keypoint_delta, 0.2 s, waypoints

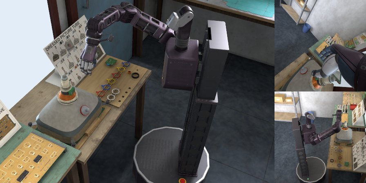R -178 973 1142, -1 100 0, -29 -1 -96, 47, tips 13 9 104, 18 69 105, 3 69 105, -10 69 102, -23 71 92. Base. Camera 2067, 2 70 72, 100 -3 0

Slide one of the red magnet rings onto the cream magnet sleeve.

R500500499501500505498500496t500500500i500500500m500500500r500499500l500500500 B500471532
